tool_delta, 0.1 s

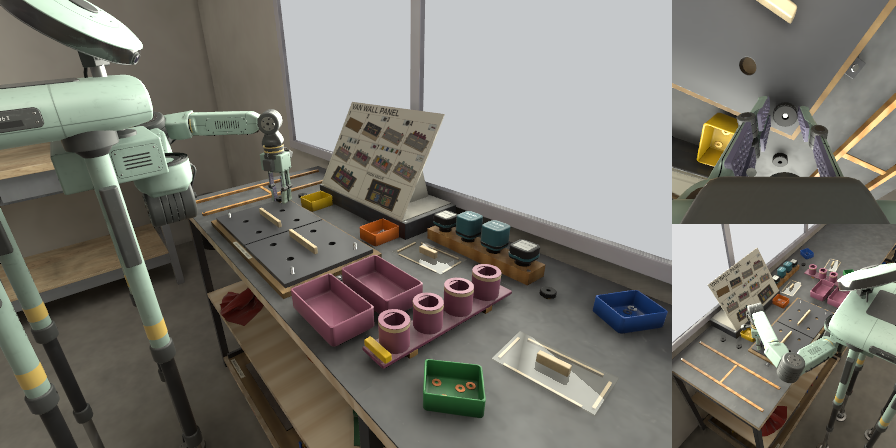R -221 462 1260, 0 100 0, -88 0 48, 36. Base. Camera 514, -3 42 91, 100 7 0

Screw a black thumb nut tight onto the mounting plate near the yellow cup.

R500500500500500444500 B500500500
